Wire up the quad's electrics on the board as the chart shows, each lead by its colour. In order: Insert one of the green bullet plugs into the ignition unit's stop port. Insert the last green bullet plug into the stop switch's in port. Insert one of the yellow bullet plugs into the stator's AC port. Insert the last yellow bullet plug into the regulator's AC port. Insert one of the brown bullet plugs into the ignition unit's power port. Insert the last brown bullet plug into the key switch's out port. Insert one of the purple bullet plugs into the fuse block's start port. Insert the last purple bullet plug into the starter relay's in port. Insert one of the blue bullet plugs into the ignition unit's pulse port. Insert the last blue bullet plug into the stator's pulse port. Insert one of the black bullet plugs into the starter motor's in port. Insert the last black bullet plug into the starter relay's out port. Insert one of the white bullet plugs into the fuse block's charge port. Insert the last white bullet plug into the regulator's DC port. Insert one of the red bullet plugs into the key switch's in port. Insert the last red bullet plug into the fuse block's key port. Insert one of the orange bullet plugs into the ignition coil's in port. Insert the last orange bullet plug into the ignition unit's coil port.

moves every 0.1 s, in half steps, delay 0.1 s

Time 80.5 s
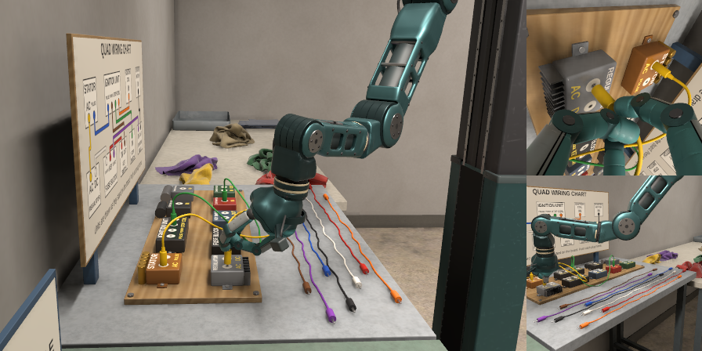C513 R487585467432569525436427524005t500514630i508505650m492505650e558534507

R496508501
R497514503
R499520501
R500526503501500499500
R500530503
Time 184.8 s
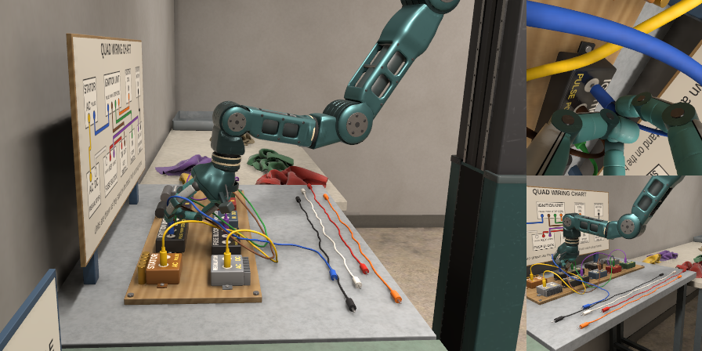C513 R455585504427568500432427501006t500514631i509505650m492505650e546536528

Rt500500502
Rt500499502
Rt500499503
Rt500499501
hold
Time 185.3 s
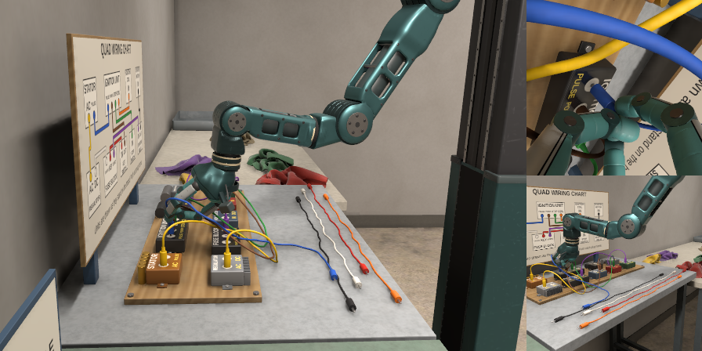C513 R455585504427568500432427501006t500515633i509505650m492504650e546536528

hold
R497504500
R496508501
R496516501
R499522501
R501528501
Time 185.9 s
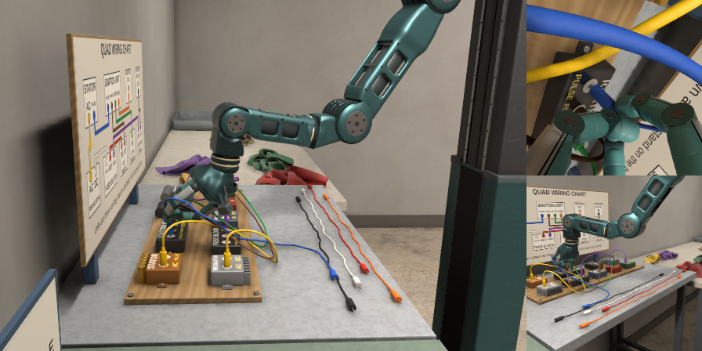C513 R454585504426568500432426501006t500515632i509505650m492504650e546535528

R503532500
R503538500
R501542501
R501534501t500499500
R503530500t500499501
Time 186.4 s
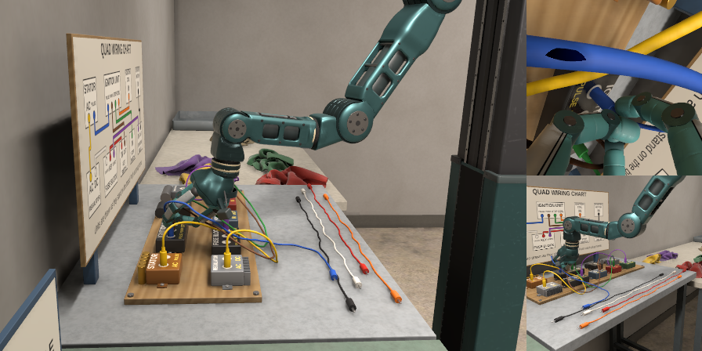C513 R454588504425566500434425501006t500515631i509505649m493504649e546535528

R503512500
R503496500t500499502
R500496500t500498503
Rt500499501
R501498501t500500498
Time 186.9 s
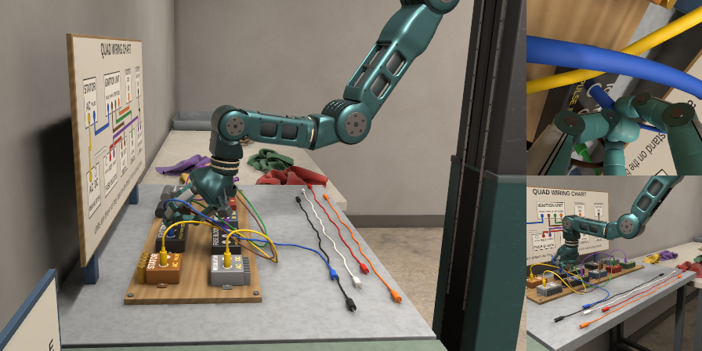C513 R454587504427568501432427501005t500515632i508505650m493504649e546536528

hold
hold
hold
Ri502501498m497502499
Ri510506499m490506499
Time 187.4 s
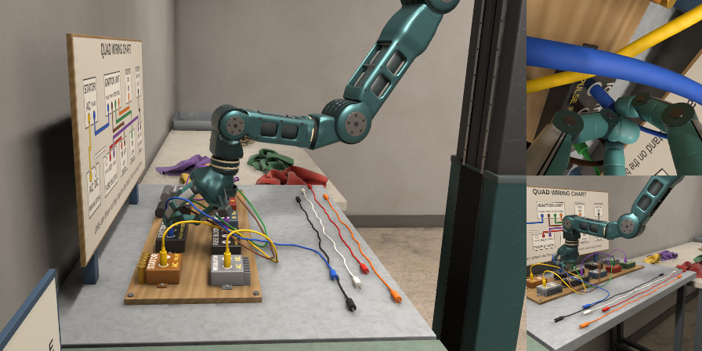C513 R454587504427568501432427500006t500515630i509505650m492504649e546536528

hold
Ri510506500m490506500
Rt500500501i501501502m498501503
Ri497498503m501499504
Rm503498503
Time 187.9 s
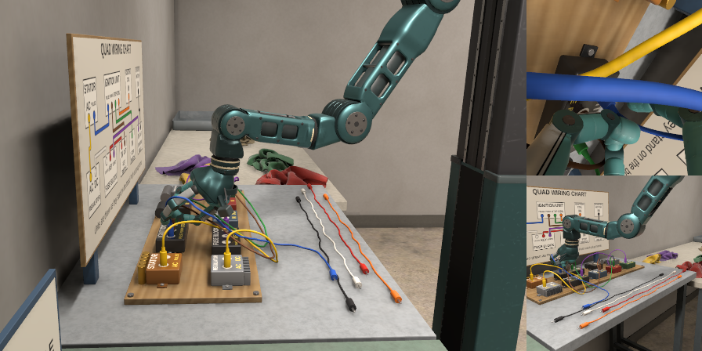C513 R454587504427568500432427500021t500515630i519511650m483510650e546536528

Rt500499502i496498502
Rm502499501
Rt500499502
Rt500499503
Rt500499501
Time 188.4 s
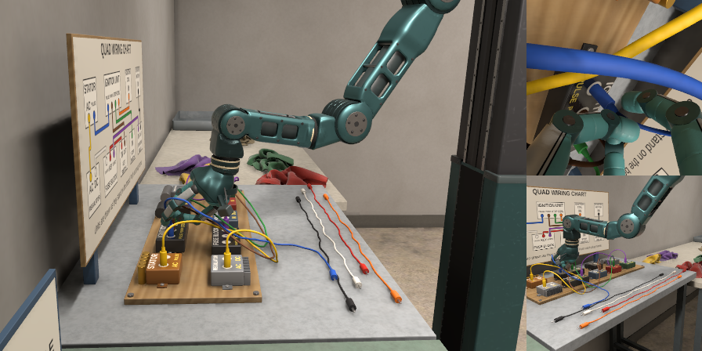C513 R454586504427568501432427500015t500515632i514508653m486508653e546536528

Rt500500499
R503498500t500500498
R517484500t500500498
R535466499
R561444500500500506500
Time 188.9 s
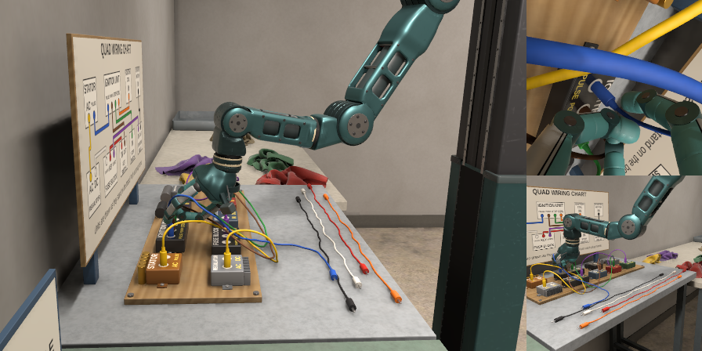C513 R456584504427568500432427501015t500515630i514508653m486508653e547536529

R581430497497502511500
R594426490490508513500
R594434482481516510500t500500501
R575460474472524497500
R554484470463530485500
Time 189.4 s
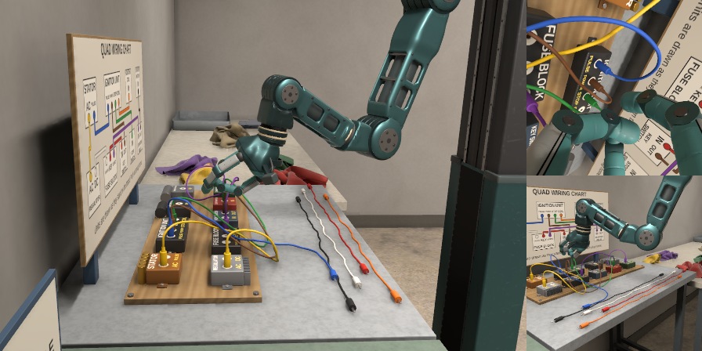C513 R478568502422563500438423512015t500515630i514508653m486508653e563545532

R540498470461530477500t500500501
R537502469459528473500
R539498474461528471500t500499502
R543496481461528471500t500499502
R547498488461526468500t500499502
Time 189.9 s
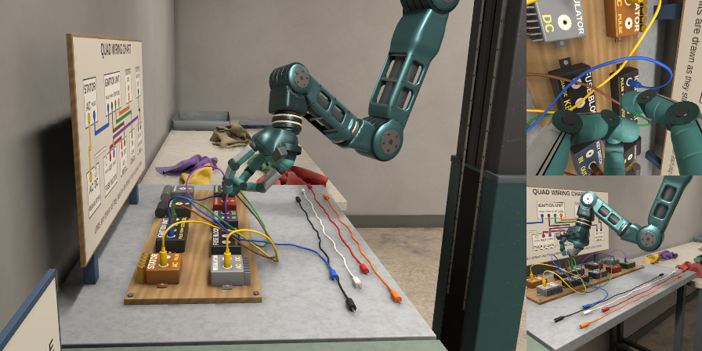C513 R489567494437578495432449553014t500514632i514508653m486508653e565545533

R550504491461522465500
R551510495462522464500t500501498
R552516499464522463500t500501497
R554524504464520463500t500501497
R552530505464520463500
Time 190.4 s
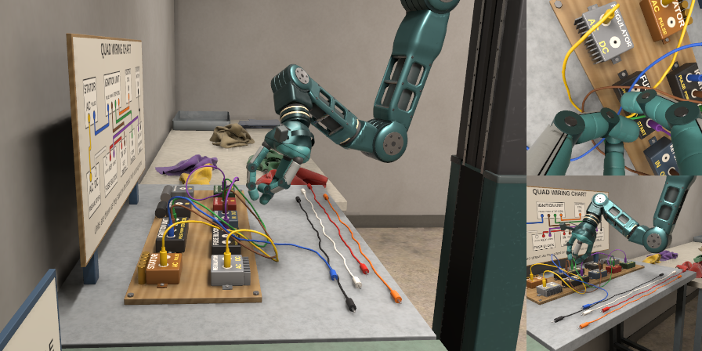C513 R503569492461589477437492577014t500515631i514508653m486508653e569547538

R552532505465522461500t500500499
R552532505467522463500
R554532506465522464500
R555528505465524464500
R559524504467524463500t500500501
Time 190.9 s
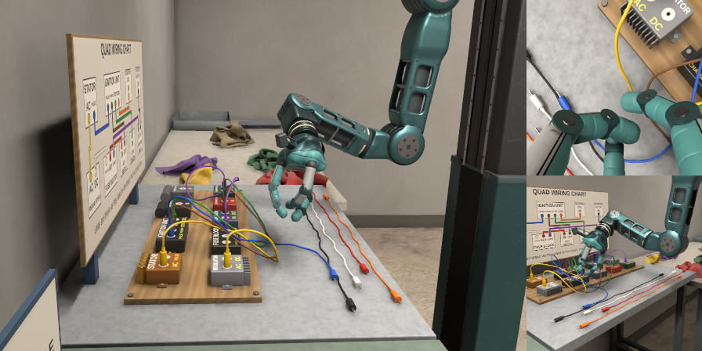C513 R518578493484587454458536583015t500515630i514508653m486508653e581550544

R561522502469524463500
R558522502471524464500
R554524501471522467500t500499502
R545534501476518473500
R534540501483514480500t500499502
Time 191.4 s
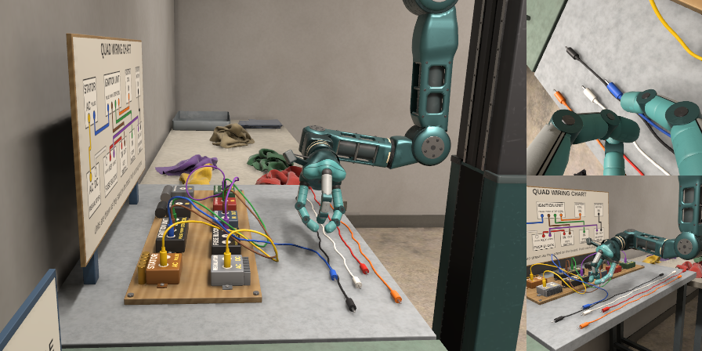C513 R533583493499574433491567574014t500514632i514508653m486508653e597550546

R518528499492508489500
R507512499
Rt500501498
Rt500501497
R499502496
R499512479500498500500
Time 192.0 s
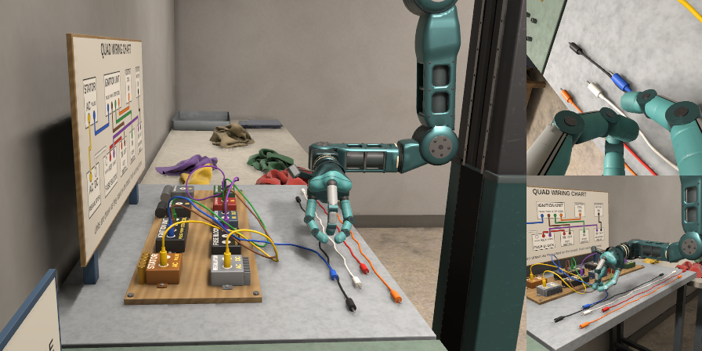C513 R537588493500571429500571571014t500514632i514508653m486508653e602550546

R499524459500496500500t500500499
R499534450
R499538456500496500500
R499534470t500500501
R500526483
